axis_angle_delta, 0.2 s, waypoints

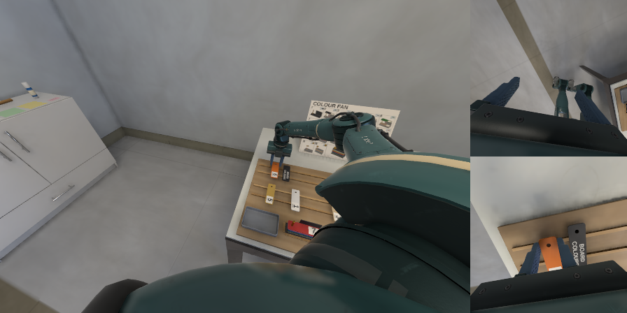R 466 -559 46, 0 -1 -100, -78 -63 1, 34. L 405 340 400, 0 0 -100, 0 -100 0, 110. Base. Head -35 41. Camera 99 -48 612, 62 -43 -66, -57 -82 0

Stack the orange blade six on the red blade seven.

right position: -3.0 1.9 2.7; rotation: 0.02 0.03 1.00 8.5; gripper: 3.1
left position: 0.0 0.0 0.0
base: 0.0 0.0 0.0
